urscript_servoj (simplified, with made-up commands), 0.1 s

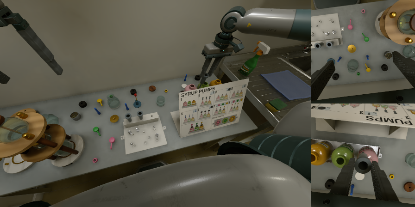R joints 117 67 -118 111 -81 83 -136, 526 -426 1069, 0 1 -100, 5 100 1, 36. L joints 131 51 -99 118 -57 98 -113, 455 258 1281, 0 0 -100, 0 100 0, 128. Torso joints 774. Base. Head -15 55. Camera 124 -19 1488, 55 -15 -82, -26 -97 0
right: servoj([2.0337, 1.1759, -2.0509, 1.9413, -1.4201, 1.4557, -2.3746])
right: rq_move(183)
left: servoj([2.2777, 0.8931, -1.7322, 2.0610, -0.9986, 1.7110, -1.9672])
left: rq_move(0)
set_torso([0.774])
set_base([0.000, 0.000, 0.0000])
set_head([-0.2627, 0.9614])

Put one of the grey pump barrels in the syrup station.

right: servoj([2.0466, 1.2304, -2.0476, 1.8003, -1.4274, 1.5064, -2.5600])
right: rq_move(194)
set_base([0.000, 0.000, 0.0001])
set_head([-0.2639, 0.9611])
